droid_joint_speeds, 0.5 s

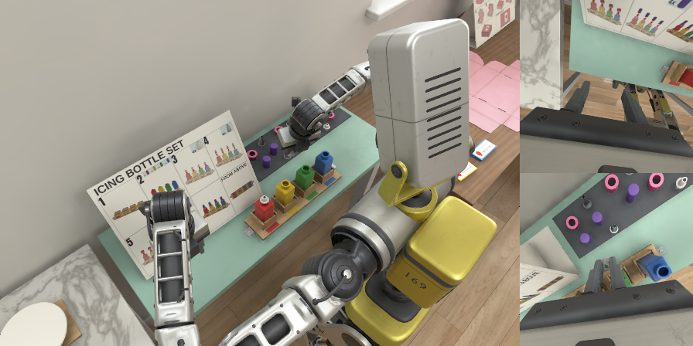R joints 95 27 -89 116 -102 98 -69, 406 -77 139, 29 -13 -95, -39 -92 0, 13. L joints 114 87 -95 122 101 -105 34, 320 370 193, 1 0 -100, -5 -100 -1, 57. Torso joints 412. Base. Camera -37 497 947, 43 -43 -79, -70 -71 0

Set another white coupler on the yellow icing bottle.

[0.17, -0.57, -0.03, -0.06, 0.23, 0.02, 0.53, 1.00, 0.00, 0.00, 0.00, 0.00, 0.00, 0.00, 0.00, 0.48, 0.000, 0.000, 0.000, 0.000]
